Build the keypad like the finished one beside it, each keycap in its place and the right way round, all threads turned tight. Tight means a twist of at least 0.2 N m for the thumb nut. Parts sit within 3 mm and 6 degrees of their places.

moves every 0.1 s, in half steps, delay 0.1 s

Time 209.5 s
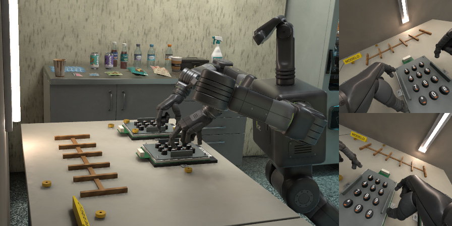C515 R507621658510595471406500467035t515512625i515581625m506544574r490540566l478540559e565575748 L522621617491595529594499534096t515511623i523398625m506400626r490460566l479461559e534556537

hold
R493484519504504501500 L485498469498510501500t500496501i500501500m500501500
R482468542511508501500 L467498439494522502500t500488502i500507501m500507500
R473450568516512504500 L446498403493534504500t500483501i500512500m500512500
R467440584520514505500 L437498384491540505500t500486500i500507499m500512500e589526353
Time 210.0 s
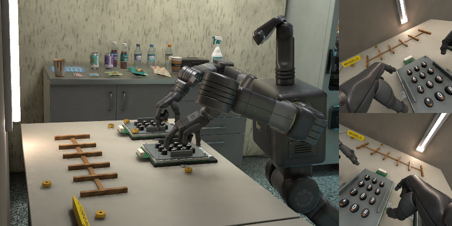C515 R505617664509596475405501470035t515512625i515581625m506544574r490540566l478540559e568575750 L517621609493596527597500524089t515505624i524403627m507399625r490460566l479461559e540559521

R464434595522516504500e520496505 L430498374489544505500t500489500i500504498m500512500e603528362
R462432597524516506500e516492504 L431496376489544505500t500489500i500506499m500512500e606528388
R461436600524518504500 L430498374488546503500t500485500i500511500m500512500
R462436595522516504500 L428494374489546505500t500487500i500512500m500512500
R469446577518514503500 L429496376489546505500i500512500m500512500
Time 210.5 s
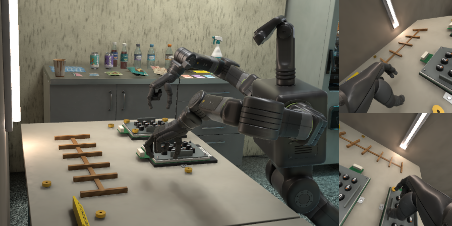C515 R495602688503600492401501484035t515512625i515581625m506544574r490540566l478540559e572573750 L500621578499598521599503487051t515483624i524416625m507419625r490460566l479461559e564566494

R478460556514510505500 L431498378489544505500t500499500i500511500m500505500
R488476530509506504500 L434498381489544505500t500499500i500505500m500504500
L435496383489544505500t500501500i500500499m500501500
L432498380487546506500i500501500e486520504
L431498378487546506500t500499500m500501500e467516515
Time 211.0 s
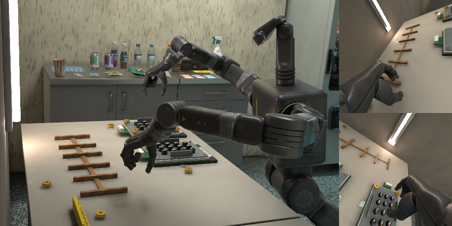C515 R491595699500600500400500490035t515512625i515581625m506544574r490540566l478540559e571572750 L483620548502599512587504451037t515479624i524426625m507428625r490460566l479461559e569573490

L434498381489546505500t500493499i500505500m500503499r500500499l500499499
L438498386489542505500t499500500i500499500m499500500r500500501l501500500
L443510399489538505500t499500500i501500500m500499500r500500501l500500501
L452530414491532505500t500502500i500499500l500500501
L469550440493522504500
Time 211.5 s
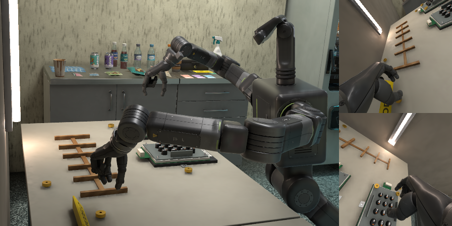C515 R490595698500600500400500490035t515512625i515581625m506544574r490540566l478540559e571572750 L467622520501600503564501423034t515477624i524428625m506428625r490460566l479461560e554578499

L485562469
L497550488m500501500
L501526498498500501500
hold
L502496499500500500500
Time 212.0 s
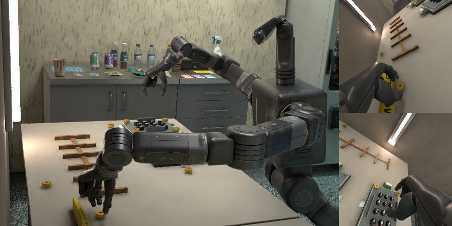C515 R491595698500600500400500490035t515512625i515581625m506544574r490540566l478540559e572572750 L463633514500600500559500419034t515477624i524428625m506429625r490460566l478461560e551583501

hold
hold
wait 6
L502512499
L502524499e498504501
L502530501
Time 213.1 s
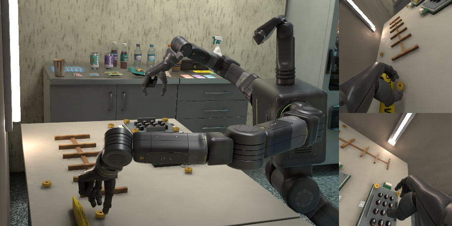C515 R491595698500600500400500490035t515512625i515581625m506544574r490540566l478540559e571572750 L464635514500600500559500419034t515477624i524428625m506429625r490460566l478461560e551584501

L501526502
hold
L502506499
hold
hold
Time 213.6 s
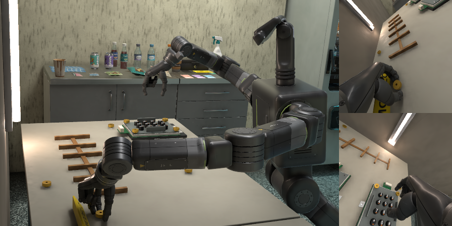C515 R491595699500600500400500490035t515512625i515581625m506544574r490540566l478540559e571572750 L463639514500600500559500419034t515478624i524429625m506429625r490460566l478461560e551585502

L502500499t500499500i500502500m500502500
L502498499t500493500i500508500m500508500
L502496499t500489500i500511500m500511500
Li500507500m500505500
Lt500502500i500505500m500499500
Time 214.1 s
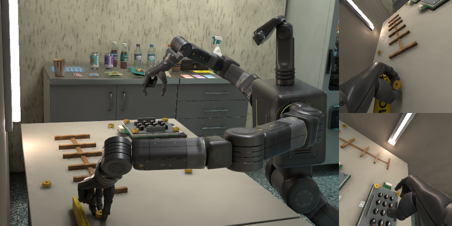C515 R490595698500600500400500490035t515512625i515581625m506544574r490540566l478540559e571572750 L463638514500600500559500419021t515472625i524436626m506436626r490460566l478461560e551585502

Lt500497499i499502499m500503499r500500499
Lt501491497i499504498m500506497r500500497l501500497
L502494499t501489497m500505498
L502474499t501491498i500502499m500503499r500500497
L502452499t501491498i500503499m499504499r500500497l501500497
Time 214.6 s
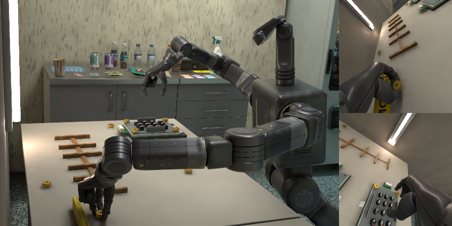C515 R490595698500600500400500490035t515512625i515581625m506544574r490540566l478540559e571572750 L463637514500600500559500419020t515472624i524437625m507437625r490460563l479461557e551584501

L502440499r500500497
L502446501i499505499m500505498r500500497
L502466501t501491498m500506498r500500497l500500498
L502484499
Lt500490498r500499497l500500498
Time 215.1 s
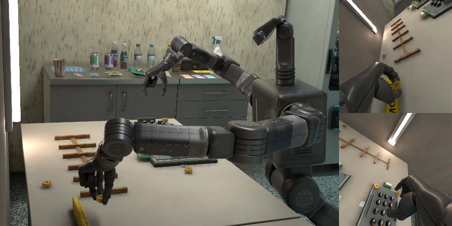C515 R491595698500600500400500490035t515512625i515581625m506544574r490540566l478540559e571572750 L463627514500600500559500419019t516471624i524437625m506437625r491460559l479461554e551580501

Ll500499498
hold
L502498501r499499499
L503494503500498500500
L508472514500490500500t501489497r499498499l500499499
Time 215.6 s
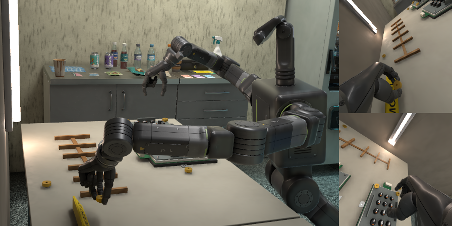C515 R491595698500600500400500490035t515512625i515581625m506544574r490540566l478540559e571572750 L463627514500600500559500419019t515471624i524437625m506437625r490459557l479460552e551580501

L512452530500478500500i499505499e535468476
L522456558498462501500t501488497
L531478583498450501500m500506498e555460464
L538492602501448502500t500487496i499506498e545456475
L543496611502448501500m500507497
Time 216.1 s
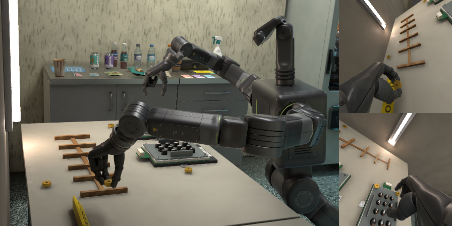C515 R491595698500600500400500490035t515512625i515581625m506544574r490540566l478540559e571573750 L469621529500600499582499442019t515471624i524437625m506437625r490457556l478459551e562571494

L544494616502450501500
L546504616502450499500t501487496
L542498617502450499500
L543498621502448499500e453478542
L547496628502444499500e437478559
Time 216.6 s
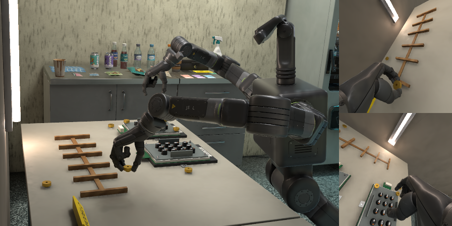C515 R491595698500600500400500490035t515512625i515581625m506544574r490540566l478540559e571572750 L479620559500600500598500481019t515471624i524438625m506437625r490457556l478459551e559561499

L549498634502442499500e423468583
L550494638500440500500
L551498640500440500500
L550498638500440500500e420466655
L548502632502440499500e433476665
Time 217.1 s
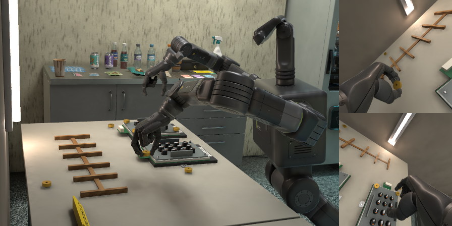C515 R491595699500600500400500490035t515512625i515581625m506544574r490540566l478540559e571572750 L491620593500600500595500531019t515471624i524438625m506437625r490457556l478459551e539553527

L546508624502440499500e448490666
L538526593500454500500
L523546554
L511546518502494499500
L502524501
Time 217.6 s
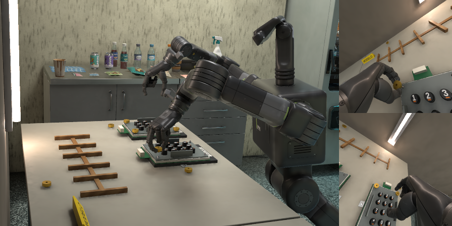C515 R491595699500600500400500490035t515512625i515581625m506544574r490540566l478540559e571572750 L499628613500600499581500559019t515471624i524438625m506437625r490457556l478459551e530555553

hold
hold
hold
hold
hold
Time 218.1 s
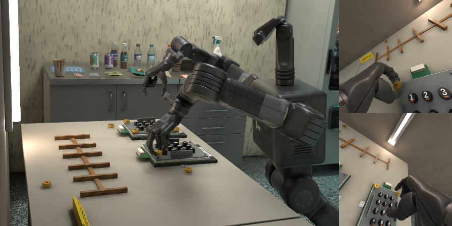C515 R491595699500600500400500490035t515512625i515581625m506544574r490540566l478540559e571572750 L499629613500600500581500558019t515471624i524438625m506437625r490457556l478459551e530556553

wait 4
L503500497
L503502497501498502500
L503506497
L504506499
L504506499
